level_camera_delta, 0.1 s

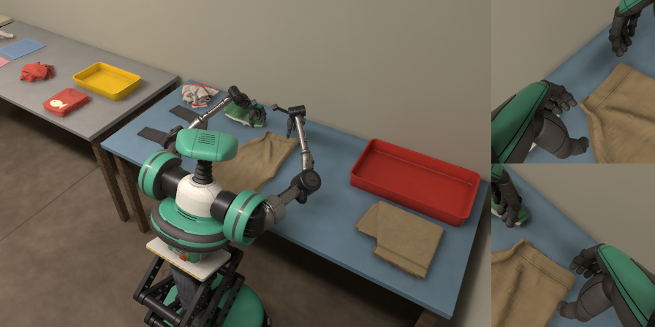R 181 1181 1475, -16 99 2, 33 4 94, 56, tips 15 11 124, 21 82 126, 4 82 126, -13 82 121, -28 84 109. L 27 1180 1550, 8 99 -14, -71 -4 -70, 55, tips 15 -12 124, 21 -82 125, 4 -82 125, -13 -83 122, -27 -85 109. Base. Camera 1296, -2 68 73, 100 3 0

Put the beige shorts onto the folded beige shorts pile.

R510504514500501502499t500500500r499500501l500500500 L525506507499501499501t499500500i500500500m500501500r500500500l500499500 B500500500
